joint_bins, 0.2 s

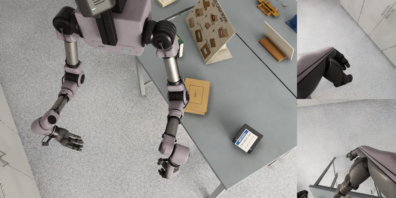R joints 12 4 98 45 -105 99, 464 -131 195, -5 97 -24, 5 -24 -97, 96, tips 15 -12 123, 26 105 124, 5 106 125, -16 106 121, -40 102 103. L joints 14 17 93 31 -96 47, 485 298 170, -29 -60 -74, -70 -39 59, 22, tips 15 -29 124, 22 -65 125, 5 -66 125, -12 -66 122, -32 -66 110. Torso joints 614. Base. Camera 838 386 1581, -45 -15 -88, -22 97 -5

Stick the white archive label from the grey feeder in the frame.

136 123 116 123 127 121 255 128 128 128 128 128 128 128 128 128 128 128 128 128 128 128 135 132 113 112 132 91 61 128 128 128 128 128 128 128 128 128 128 128 128 128 128 128 128 128 128 128
